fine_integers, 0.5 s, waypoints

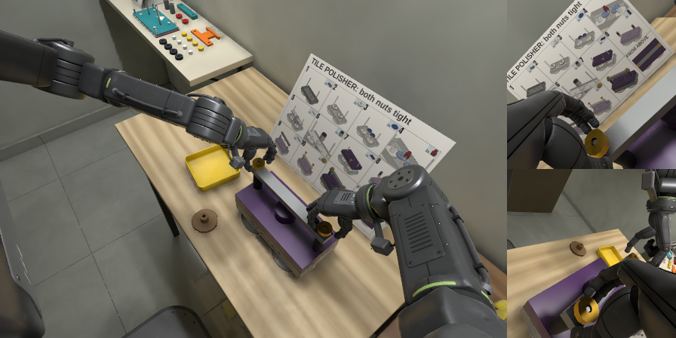R 503 -100 172, -4 -2 -100, -34 94 0, 36, tips 12 14 105, 20 63 105, 5 63 106, -8 34 55, -18 33 50. L 498 113 172, 3 -1 -100, -100 5 -3, 36, tips 13 -15 104, 20 -63 105, 6 -64 105, -8 -33 54, -19 -34 49. Base. Camera 213 -239 724, 38 49 -79, 80 -60 0
50281,-10027,17158,5276,-30588,178,3627,1217,1440,10461,1970,6324,10526,496,6332,10571,-815,3392,5487,-1783,3297,4981,49778,11279,17234,-21582,22642,-394,3602,1296,-1486,10419,1996,-6341,10520,572,-6354,10512,-838,-3297,5433,-1851,-3351,4920,0,0,0

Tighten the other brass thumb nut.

50191,-9770,17429,9087,-29624,-202,3623,1230,1362,10460,1973,6243,10526,497,6324,10574,-820,3394,5516,-1780,3298,5014,49800,11433,17336,-24379,19323,-502,3581,1289,-1498,10420,1999,-6404,10518,571,-6339,10509,-838,-3384,5508,-1751,-3300,5018,-16,1,-1
